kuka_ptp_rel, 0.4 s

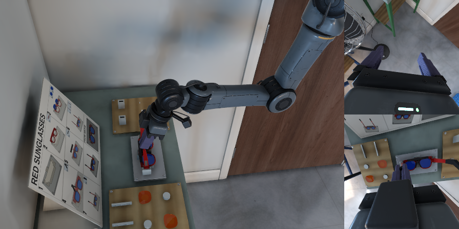R joints 5 6 36 100 3 -86 5, 431 -561 980, 26 -24 -94, -70 -72 -1, 7. L joints 82 33 -105 93 -48 14 -134, 476 46 1040, -10 -51 -85, -97 25 -3, 94. Torso joints 590. Base. Camera 951 -109 1811, -58 -40 -71, -60 80 4

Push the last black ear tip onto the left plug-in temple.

R: PTP_REL {A1 0.40, A2 0.36, A3 -0.07, A4 0.66, A5 0.04, A6 -0.52, A7 0.00}
R: GRIP(0.0)
L: PTP_REL {A1 0.05, A2 -0.27, A3 0.08, A4 -0.29, A5 0.01, A6 0.10, A7 0.02}
